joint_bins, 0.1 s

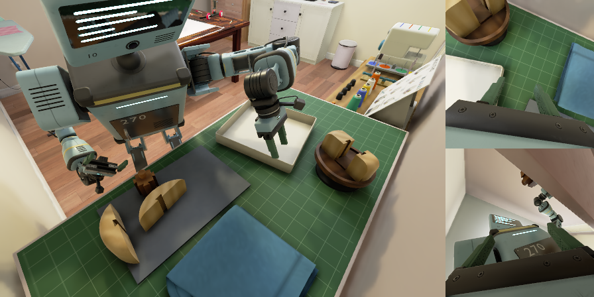R joints -22 22 -5 122 -16 77 -32, 187 -183 833, 44 57 69, 4 75 -66, 110. L joints 151 63 -105 121 -100 91 86, 511 342 964, 37 22 -90, 51 -86 0, 62. Torso joints 318. Base. Camera 841 -10 1416, -64 30 -71, 43 90 -1

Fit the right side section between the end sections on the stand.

128 128 128 128 128 128 128 255 132 124 123 131 132 120 123 143 128 128 128 128
